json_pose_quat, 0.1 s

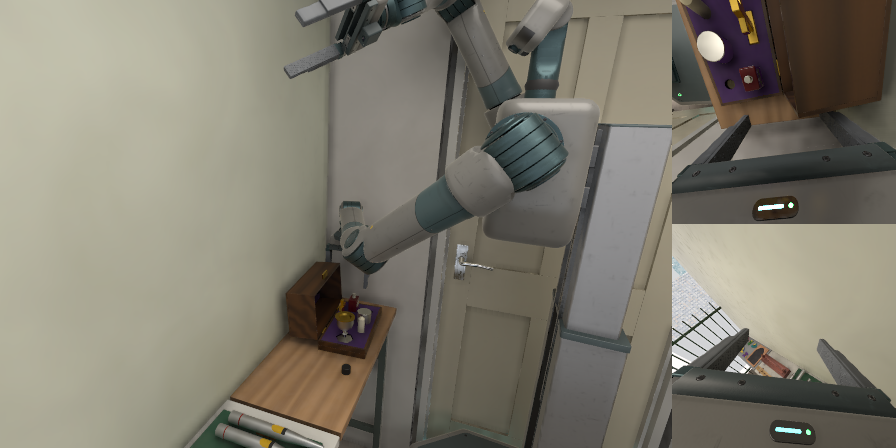R 451 352 776, 49 76 -42, 59 -65 -48, 128. L 566 -166 94, 2 0 -100, 99 11 2, 128. Camera 83 956 661, 41 -87 -28, -90 -43 3
{"right": {"position": [0.451, 0.352, 0.776], "rotation": [0.376, -0.823, -0.184, -0.384], "gripper": 0.128}, "left": {"position": [0.566, -0.166, 0.094], "rotation": [0.006, 0.667, 0.745, 0.008], "gripper": 0.128}}

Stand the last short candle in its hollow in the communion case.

{"right": {"rotation": [0.376, -0.823, -0.185, -0.384]}, "left": {"position": [0.586, -0.164, 0.093], "rotation": [0.009, 0.666, 0.745, 0.009]}}
